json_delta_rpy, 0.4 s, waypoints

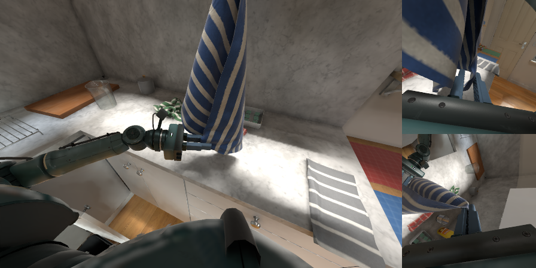R 451 21 1446, 36 75 -55, 21 51 83, 2. L 395 59 1063, 22 -97 -11, -98 -22 -1, 18. Base. Head 12 42. Camera 111 17 1358, 73 15 -67, 21 -98 0

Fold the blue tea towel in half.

{"right": {"position": {"x": 0.3, "y": 0.7, "z": -0.2}, "rotation": {"roll": 0.3, "pitch": 0.1, "yaw": 0.7}, "grip": 0.00}, "left": {"position": {"x": -0.4, "y": 2.0, "z": -6.0}, "rotation": {"roll": 0.1, "pitch": 0.0, "yaw": 0.2}}, "base": {"forward": -0.2, "left": -0.1, "turn_left": 0.0}, "head": {"pan": 0.2, "tilt": 0.0}}
